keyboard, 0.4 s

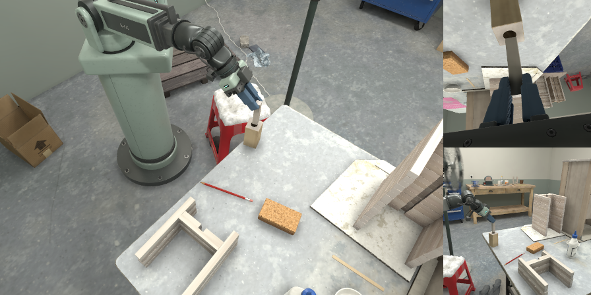R 101 609 602, 62 74 -28, 41 -1 91, 17. Camera 796, 0 81 58, 100 0 0

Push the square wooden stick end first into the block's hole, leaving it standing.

> a2 f1 w1 x17
